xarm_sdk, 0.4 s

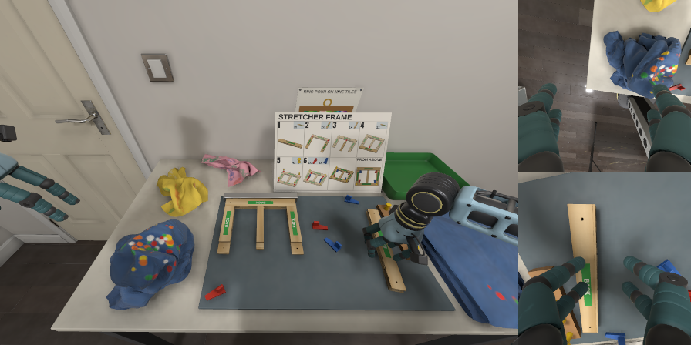R 332 -378 861, 0 1 -100, 30 96 1, 45, tips 18 -31 131, 19 31 131, -19 31 131, -19 -30 131. L 399 371 1083, 0 0 -100, 0 -100 0, 112, tips 19 66 131, 19 -66 131, -19 -66 131, -19 66 131. Base. Camera 135 -12 1357, 74 -11 -66, -14 -99 0
right.set_servo_cartesian([332.3, -377.7, 861.4, 179.6, -0.2, 162.8])
right.set_gripper_position(342)
right.move_thumb(18.5, -30.5, 130.5)
right.move_index(18.6, 30.5, 130.9)
right.move_middle(-18.6, 30.7, 130.6)
right.move_ring(-18.6, -30.3, 130.7)
left.set_servo_cartesian([398.9, 371.4, 1082.6, 180.0, 0.2, 0.0])
left.set_gripper_position(850)
left.move_thumb(18.6, 66.1, 131.0)
left.move_index(18.6, -66.1, 131.0)
left.move_middle(-18.6, -66.1, 131.0)
left.move_ring(-18.6, 66.1, 131.0)
base.move(0.0, 0.0, 0.0)

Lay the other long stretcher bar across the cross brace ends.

right.set_servo_cartesian([314.4, -404.1, 862.1, 179.8, -0.3, 161.5])
right.set_gripper_position(346)
right.move_thumb(18.5, -30.2, 130.5)
right.move_index(18.6, 31.1, 131.0)
right.move_middle(-18.6, 30.9, 130.6)
right.move_ring(-18.6, -30.4, 130.8)
left.set_servo_cartesian([399.0, 371.5, 1082.6, 180.0, 0.2, 0.0])
